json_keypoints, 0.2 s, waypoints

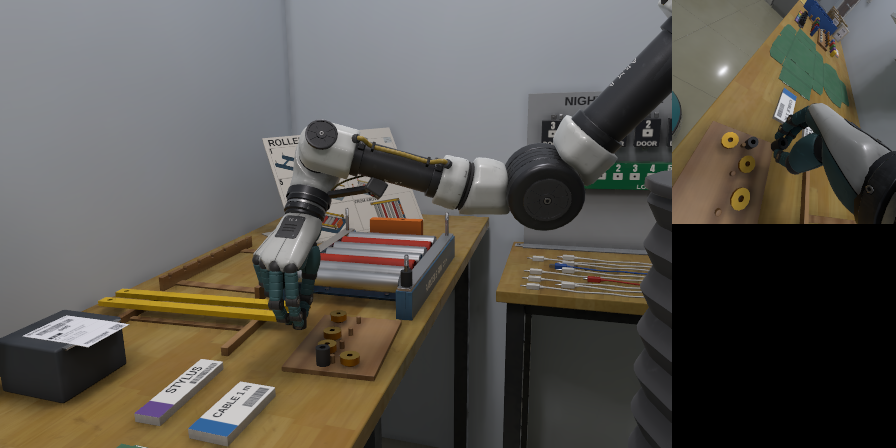R 540 -258 78, 1 0 -100, 44 90 0, 11, tips 15 34 124, 24 61 126, 7 58 124, -10 41 58, -21 40 52. Base. Camera 459 504 380, 3 -97 -22, -100 -2 -4
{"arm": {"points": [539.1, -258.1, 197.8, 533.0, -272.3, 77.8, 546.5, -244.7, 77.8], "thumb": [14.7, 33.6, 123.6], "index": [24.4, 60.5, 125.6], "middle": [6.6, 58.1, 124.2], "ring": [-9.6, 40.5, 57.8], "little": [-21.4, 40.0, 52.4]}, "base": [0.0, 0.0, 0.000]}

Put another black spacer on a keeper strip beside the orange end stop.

{"arm": {"points": [536.2, -267.5, 241.5, 531.8, -276.5, 121.6, 541.6, -259.0, 121.5], "thumb": [16.8, 46.2, 119.5], "index": [22.4, 50.7, 122.3], "middle": [6.2, 53.1, 122.1], "ring": [-9.7, 41.0, 57.4], "little": [-21.3, 40.8, 51.6]}}
